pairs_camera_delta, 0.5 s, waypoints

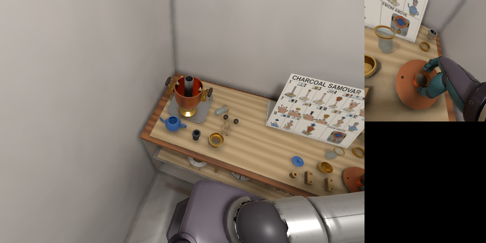R 842 279 770, -10 44 89, 66 -64 39, 47, tips 14 16 124, 24 78 125, 6 78 125, -10 40 58, -21 40 53. Base. Camera 858, 0 -51 -86

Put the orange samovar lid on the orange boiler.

position x=-8 y=-19 z=-23 grip=-14 thumb thumb_x=+3 thumb_y=+30 thumb_z=-7 index index_x=-2 index_y=-15 index_z=-3 middle middle_x=+0 middle_y=-14 middle_z=-4 ring ring_x=-1 ring_y=+3 ring_z=-3 little little_x=+0 little_y=+1 little_z=-2 | base forward=+0 left=+0 turn_left=+0.0
